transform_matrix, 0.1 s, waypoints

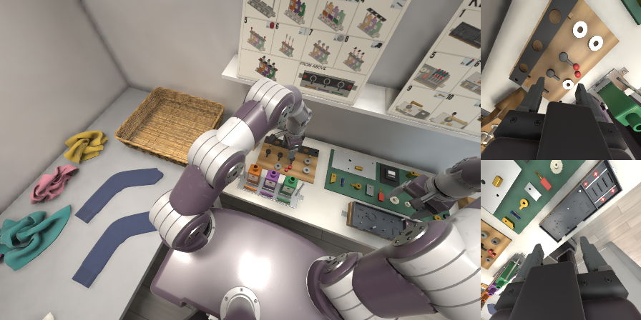R 376 -394 215, 0 1 -100, -53 -85 -1, 74. L 523 0 117, 6 -3 -100, -87 -50 -4, 63. Base. Camera 6 23 827, 47 19 -86, 36 -93 0
right matrix: 0.845 -0.534 0.005 0.376 -0.534 -0.845 0.006 -0.394 0.000 -0.008 -1.000 0.215; gripper: 0.074
left matrix: 0.494 -0.867 0.058 0.523 -0.868 -0.496 -0.026 0.000 0.052 -0.037 -0.998 0.117; gripper: 0.063
base: 0.000 0.000 0.000

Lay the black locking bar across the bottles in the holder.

right matrix: 0.845 -0.534 0.006 0.375 -0.534 -0.845 0.005 -0.394 0.002 -0.008 -1.000 0.216
left matrix: 0.118 -0.985 0.127 0.599 -0.993 -0.119 0.004 0.018 0.011 -0.127 -0.992 0.067
base: 0.000 0.001 0.000
